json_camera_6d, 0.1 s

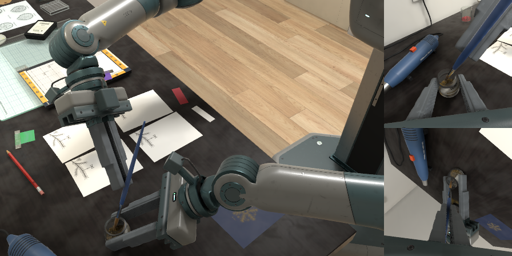R -125 93 670, 34 94 -6, 56 -15 81, 8. L -139 190 709, -82 40 41, 3 -69 72, 46. Camera 1399, 0 -72 -69
{"right": {"position": [-0.125, 0.093, 0.670], "rotation": [-0.753, 0.310, 0.581, 0.565, -0.150, 0.812], "gripper": 0.008}, "left": {"position": [-0.139, 0.190, 0.709], "rotation": [-0.577, -0.600, -0.553, 0.026, -0.691, 0.723], "gripper": 0.046}}

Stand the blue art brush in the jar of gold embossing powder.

{"right": {"position": [-0.129, 0.109, 0.679], "rotation": [-0.754, 0.307, 0.581, 0.565, -0.148, 0.811], "gripper": 0.005}, "left": {"position": [-0.139, 0.191, 0.710], "rotation": [-0.578, -0.600, -0.553, 0.025, -0.691, 0.723], "gripper": 0.040}}
